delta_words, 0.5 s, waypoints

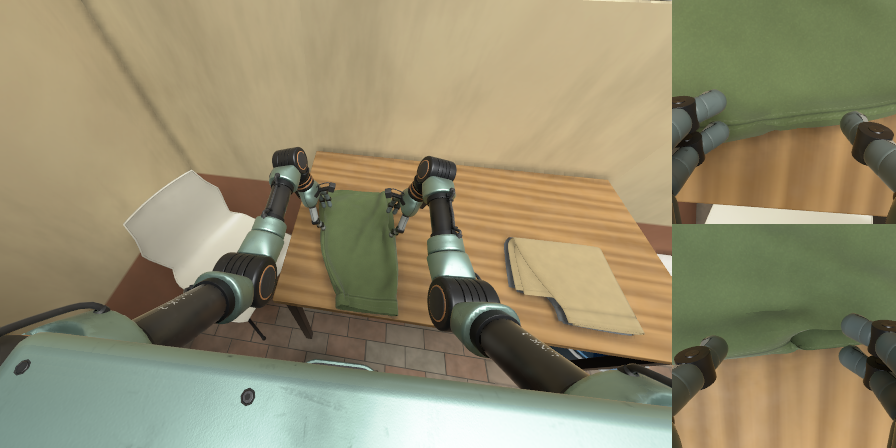R 185 651 451, -26 96 4, 12 -1 99, 74, tips 0 -46 146, 12 45 147, -12 45 147. L -39 651 478, 34 94 -3, -11 1 -99, 74, tips 0 47 146, 12 -45 147, -12 -45 147. Base. Camera 740, 0 83 56, 100 0 0

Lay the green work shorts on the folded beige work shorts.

R left 15 down 68 away 3 tipnear 1 tipright 12 close 1t500500500i500500500m500500500 L right 17 down 68 near 2 tipaway 2 tipleft 11 close 1t500500500i500500500m500500500 B500500500
